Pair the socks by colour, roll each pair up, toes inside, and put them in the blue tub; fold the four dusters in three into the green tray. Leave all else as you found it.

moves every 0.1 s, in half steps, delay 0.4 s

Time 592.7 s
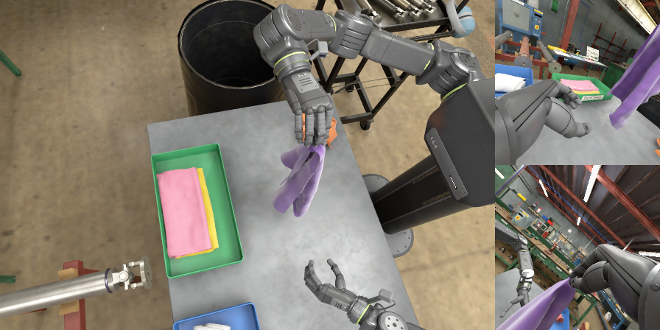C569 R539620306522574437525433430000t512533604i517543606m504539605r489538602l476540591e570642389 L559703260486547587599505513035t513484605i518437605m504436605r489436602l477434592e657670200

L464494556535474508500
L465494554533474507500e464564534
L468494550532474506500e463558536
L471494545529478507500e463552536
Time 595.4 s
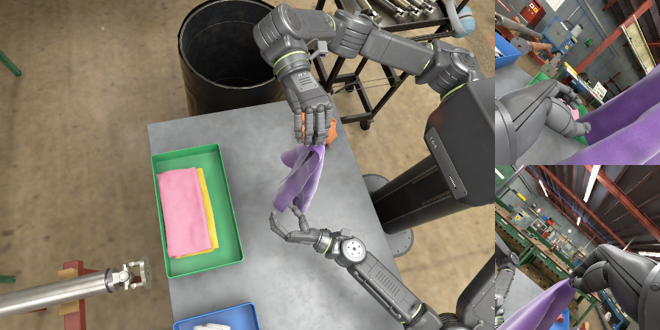C569 R539619306522574437525433430000t512533604i517543606m504539605r489538602l476540591e570642389 L535700293451500587587500549034t513484604i518437605m504437605r489437602l477435592e633695218

hold
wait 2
L503500499
L504498498
hold
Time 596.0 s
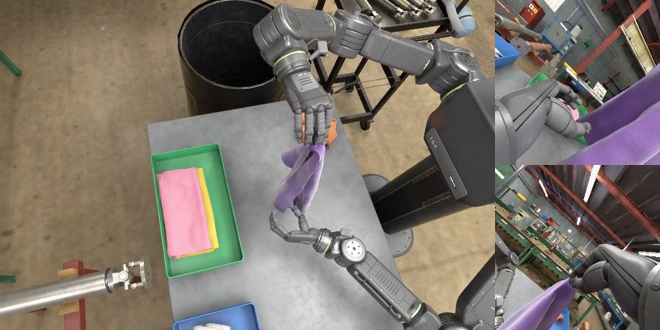C569 R539619306522574437525433430000t512533604i517543606m504539605r489538602l476540591e570642389 L535700293451500587587501549034t513484604i518437605m504437605r489437602l477435592e633695218

L503498499
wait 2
Lt500495500i500505500m500505500r500505500l500505500
hold
Li500505500m500505500r500505500l500505500
Lt500496500i500505500m500505500r500505500l500505500
Lt500496500i500505500m500505500r500505500l500505500
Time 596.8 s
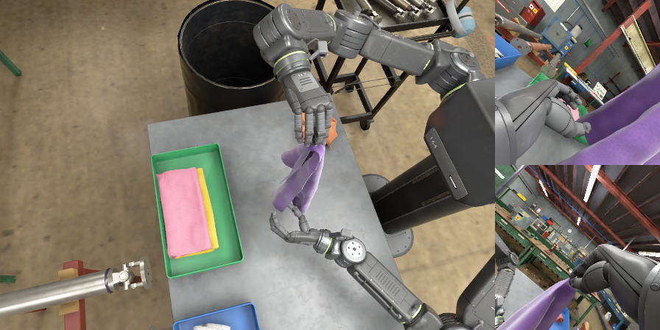C569 R539619306522574437525433430000t512533604i517543606m504539605r489538602l476540591e570642389 L535700293451500587587501549034t513484604i518437605m504437605r489437602l477435592e633695218

Lt500496500i500505500m500505500r500505500l500505500
Lt500496500i500505500m500505500r500505500l500506500
Lt500496500i500505500m500505500r500505500l500506500
Lt500496500i500505500m500505500r500505500l501506500
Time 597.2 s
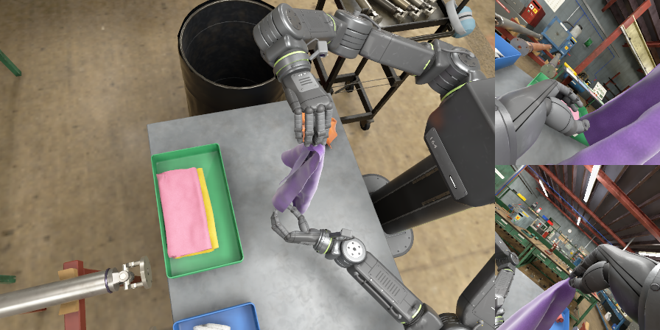C569 R539619306522574437525433430000t512533604i517543606m504539605r489538602l476540591e570642389 L535700293451500587587501549021t513478604i518444605m504444605r489444602l476442592e633695218

Lt500496500i500505500m500505500r500505500l501506500
Lt500496500i500505500m500505500r500505500l500506500
Lt500495500i500506500m500505500r500505500
Lt500495500m500505500r500504500
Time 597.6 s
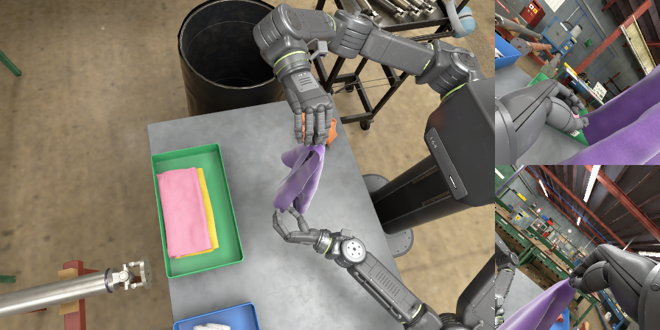C569 R539619306522574437525433430000t512533604i517543606m504539605r489538602l476540591e570642389 L535700293451500587587501549012t513474604i518450605m504450605r489450602l476449592e633695218

Lt500495500i500506499m500505500r500506500l500504500
Lt500494500i500506498m500505500
Lt500493499
Lt500492497i499505498m500503498
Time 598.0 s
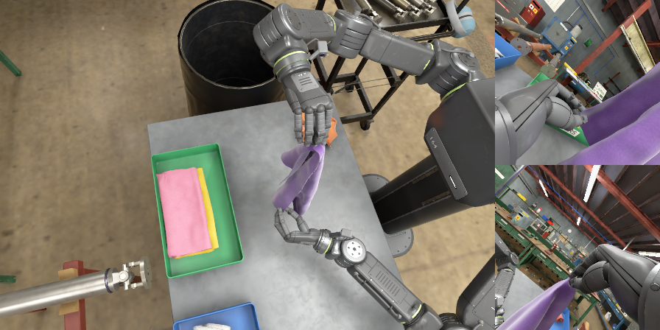C569 R539619306522574437525433430000t512533604i517543606m504539605r489538602l476540591e570642389 L535700293451500587587501549001t513469605i518455606m504456606r489456602l476456592e633695218

Lt501485495i498509497m500505497
Lt502479492i498512495m500507496
Lt502479492
Li497512495
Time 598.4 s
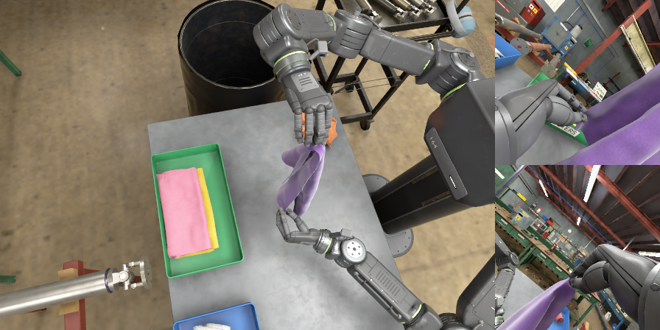C569 R539619306522574437525433430000t512533604i517543606m504539605r489538602l476540591e570642389 L535700293451500587587501549000t512468606i519457606m504460607r489461603l476459592e633695218

hold
hold
hold
hold
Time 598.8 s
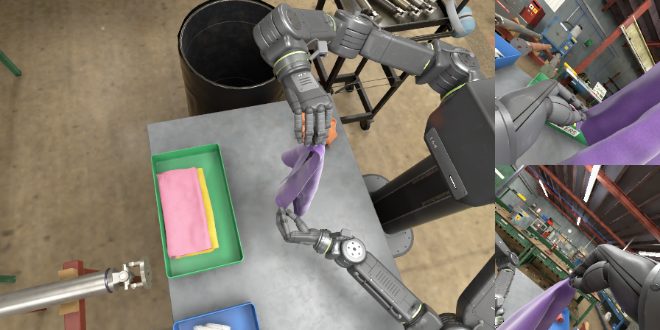C569 R539619306522574437525433430000t512533604i517543606m504539605r489538602l476540591e570642389 L535700293451500587587501549000t512465605i521459605m502460606r489462602l476460592e633695218

hold
hold
hold
hold
